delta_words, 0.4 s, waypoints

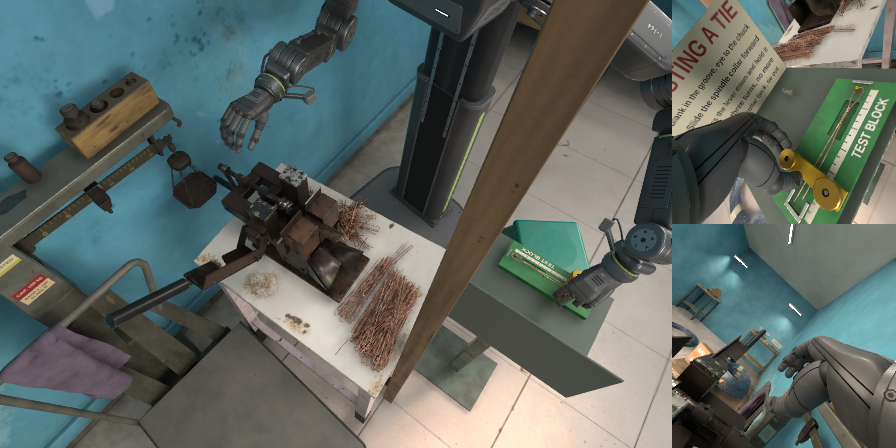R -201 639 557, -35 74 -57, -39 -67 -64, 35, tips 12 15 105, 18 63 106, 3 63 105, -10 64 102, -23 65 92. L 487 846 310, 10 99 7, 87 -12 49, 31, tips 13 -17 104, 20 -60 105, 5 -60 104, -9 -35 49, -19 -35 43. Base. Camera 925, -2 87 50, 100 2 0

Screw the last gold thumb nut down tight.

R right 0 tipaway 0 open 1t500499500i500501500m500500500r500500500l500500500 L up 2 near 1 tipnear 1 ccw 61 open 2t500500501i500498500m500498500r500501505l501501503 B500500500
